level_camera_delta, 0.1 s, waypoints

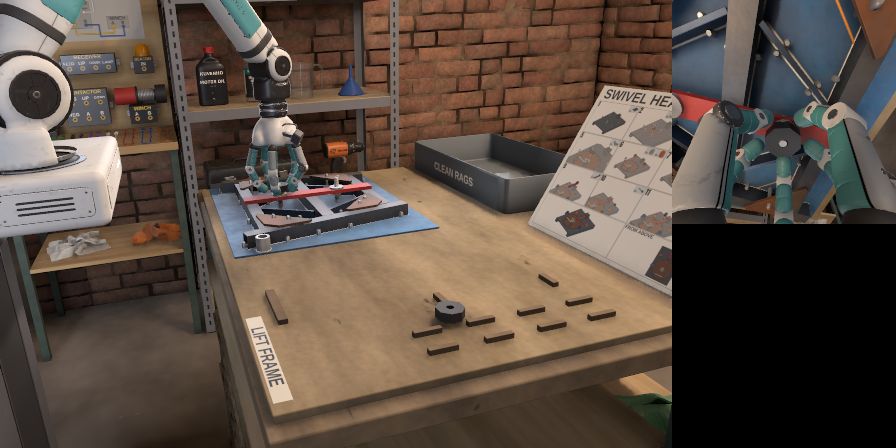R -137 323 1190, 0 100 -1, -93 0 36, 47, tips 0 -32 146, 30 -10 146, 19 25 147, -18 25 147, -30 -10 147. Base. Camera 394, -1 33 94, 100 4 0

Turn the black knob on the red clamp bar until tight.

R500499499500500500499t500501500i499500500m499499499r501499500l501500500 B500500500
